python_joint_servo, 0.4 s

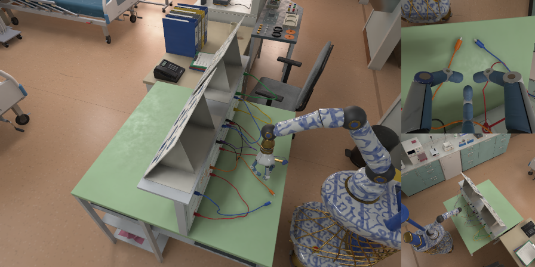R joints 2 35 13 88 14 63 -52, 535 142 106, -14 33 -94, 60 78 18, 22, tips 0 -19 132, 16 9 132, -17 9 133. Torso joints 468. Base. Camera 578 868 1185, 25 -61 -75, -93 -37 0
arm.servo_j([0.035, 0.614, 0.220, 1.537, 0.251, 1.105, -0.914])
arm.gripper.move(0.022)
arm.move_thumb(0.000, -0.019, 0.132)
arm.move_index(0.016, 0.009, 0.132)
arm.move_middle(-0.017, 0.009, 0.133)
torso.move(0.468)
base.move(0.000, 0.000, 0.000)

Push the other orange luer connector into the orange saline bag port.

arm.servo_j([0.117, 0.785, 0.310, 1.426, 0.220, 1.289, -1.251])
arm.move_index(0.017, 0.009, 0.132)
